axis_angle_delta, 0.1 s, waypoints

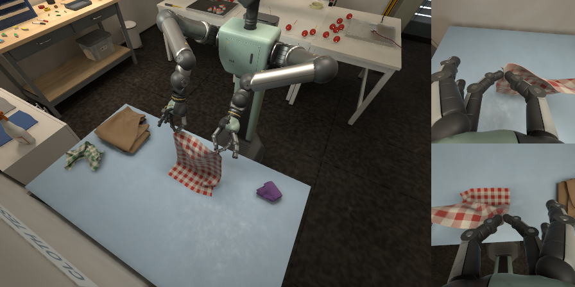R 681 -74 1098, 36 0 -93, 0 -100 0, 0, tips 0 -11 145, 23 80 144, 0 6 148, -23 80 144. L 681 157 1098, 82 0 -57, -1 -100 -1, 0, tips 0 12 145, 23 -80 144, 0 -6 148, -23 -80 144. Base. Camera 1146 393 1824, -53 -29 -80, -48 87 0

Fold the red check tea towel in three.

right position: -3.1 0.0 -2.8; rotation: -0.06 1.00 0.01 0.3; gripper: 0.0; thumb: 0.0 0.7 -0.3; index: 0.0 -0.1 0.0; middle: 0.0 -1.3 -0.6; ring: 0.0 0.0 0.0
left position: -3.2 0.0 -2.9; rotation: -0.13 -0.99 0.02 2.6; gripper: 0.0; thumb: 0.0 -0.8 -0.3; index: 0.0 0.0 0.0; middle: 0.0 1.2 -0.5; ring: 0.0 0.0 0.0
base: -0.1 0.0 0.0
